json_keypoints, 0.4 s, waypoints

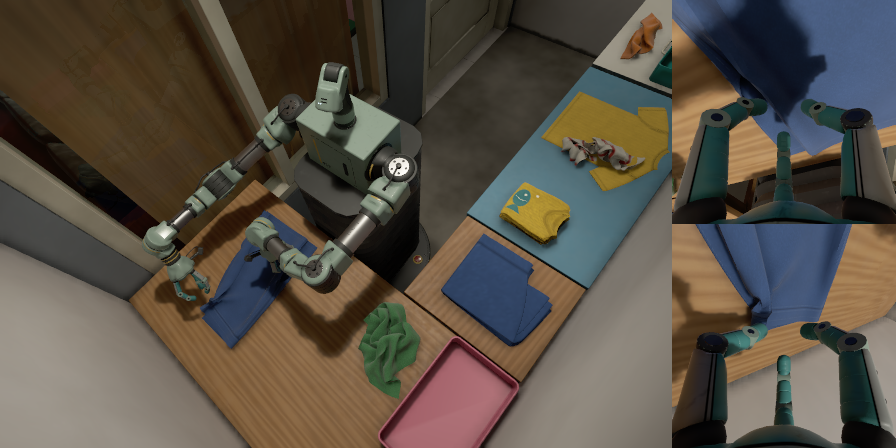R 688 -187 900, 15 54 -83, 40 73 55, 44, tips 0 -30 147, 26 15 147, -26 15 147. L 416 -64 842, 0 0 -100, 9 -100 0, 45, tips 0 30 147, 26 -15 147, -26 -16 147. Base. Camera 567 634 2204, -25 -41 -88, -65 74 -16
{"right": {"points": [669.8, -251.8, 999.0, 675.2, -210.5, 882.0, 700.8, -163.8, 917.0], "thumb": [0.0, -30.1, 146.8], "index": [25.9, 14.9, 146.6], "middle": [-25.7, 14.6, 146.5]}, "left": {"points": [415.9, -63.8, 961.8, 419.1, -95.9, 841.7, 413.0, -31.2, 841.9], "thumb": [0.0, 30.4, 146.5], "index": [26.2, -15.2, 146.9], "middle": [-26.3, -15.6, 146.7]}, "base": [0.0, 0.0, 0.000]}

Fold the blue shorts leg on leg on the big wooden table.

{"right": {"points": [669.7, -251.7, 999.1, 675.1, -210.6, 881.9, 700.9, -163.6, 917.3], "thumb": [0.0, -30.3, 146.8], "index": [26.2, 15.0, 146.7], "middle": [-26.1, 14.7, 146.6]}, "left": {"points": [415.6, -65.8, 920.6, 417.7, -98.1, 800.6, 411.6, -33.8, 800.5], "thumb": [0.0, 30.9, 146.7], "index": [26.5, -15.5, 147.0], "middle": [-26.0, -15.6, 146.6]}}
